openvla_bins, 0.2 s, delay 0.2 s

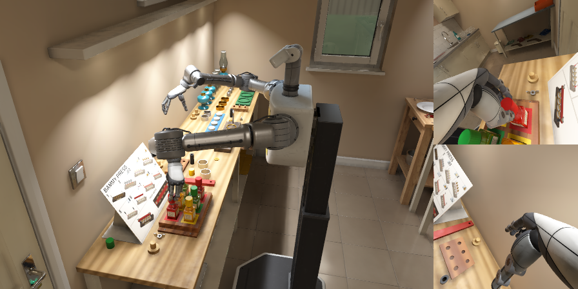R -234 -193 1935, 0 88 47, -96 13 -25, 104, tips 9 -10 133, 25 112 135, 6 113 135, -11 113 131. L -201 228 1508, -14 89 43, -37 -45 81, 23, tips 15 -30 134, 27 -68 136, 6 -69 135, -11 -47 60. Base. Camera 1915, 0 -88 -48

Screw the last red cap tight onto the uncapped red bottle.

128 128 128 128 128 128 255 128 128 128 128 128 128 128 128 128 128 128 128 128 128 128 129 199 168 20 128 128 128 128 128 128 128 128 128 128 128 128 128 128 128
